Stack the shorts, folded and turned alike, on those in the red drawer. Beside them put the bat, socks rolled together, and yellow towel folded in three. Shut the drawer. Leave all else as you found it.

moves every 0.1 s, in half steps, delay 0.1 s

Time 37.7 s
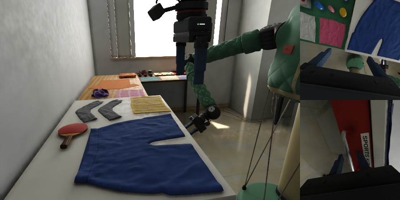C519 R548638497419557487443418491041e581540610 L522523359500600500484500599110e632486298

R498500500
hold
hold
R502498502500500500460
hold
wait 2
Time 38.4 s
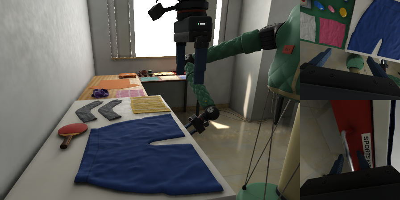C519 R547639496419557487443418491033e580540610 L522523358500600500484500599110e632486298

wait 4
R504496503
R508496503
R515496504
R525496506
R540496506
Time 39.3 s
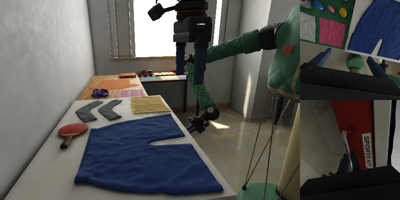C519 R548639497419557487443418491012e581541610 L522523358500600500484500599110e632486298

R547496507
R555496509
R559496509
R563496510
R565496510
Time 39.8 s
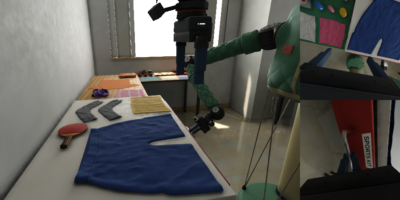C519 R557639498419557487444418491012e584544612 L522523359500600500484500599110e632486298

R563496510
R563496510
R563496510
R563496510
R561496510
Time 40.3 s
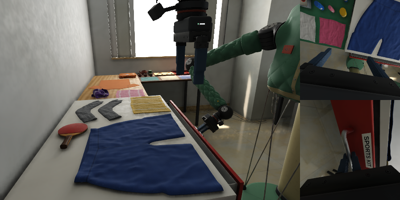C519 R570639500419557487444418491012e588548615 L522523358500600500484500599110e632486298

R563496510
R563496510
R563496510
R563496510
R565496510
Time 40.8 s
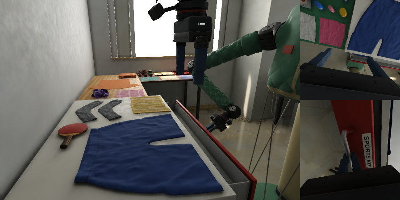C519 R583639502419557487444418491012e593554616 L522523359500600500484500599110e632486298

R565496510
R563496510
R563496510
R563496510
R561496510
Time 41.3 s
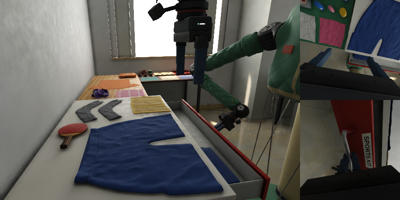C519 R597639504418556487444417491012e598559618 L522523359500600500484500599110e632486298

R557496509
R549496508
R544496505
R536496504
R530496503
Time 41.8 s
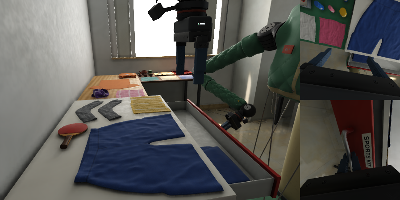C519 R608639506418556487444417491012e602564619 L522523359500600500484500599110e632486298

R524496502
hold
hold
hold
R514496500
R518496501e509504506
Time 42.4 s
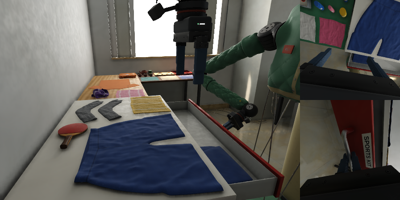C519 R610639507419557487444418491012e603565619 L522523359500600500484500599110e632486298

R524496502e517508509
R526496502e519510509
R526496502e515508506
R524496502e513508506
R524496502e513506506
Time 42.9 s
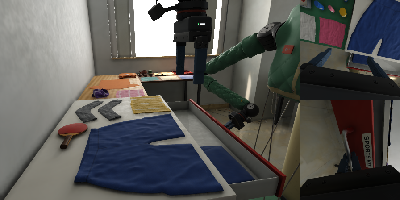C519 R613639507419557487444418491012e607567621 L522523359500600500484500599110e632486298

R526496502e514506504
R526496502e512506504
R524496502e511506506
R524496502e513508506
R526496502e513506506
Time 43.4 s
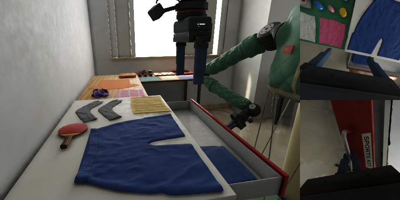C519 R616639507419557487444418491012e610569622 L522523359500600500484500599110e632486298

R526496502e514506504
R524496502e513506506
R524496502e513506506
R524496502e513506506
R524496502e514504504
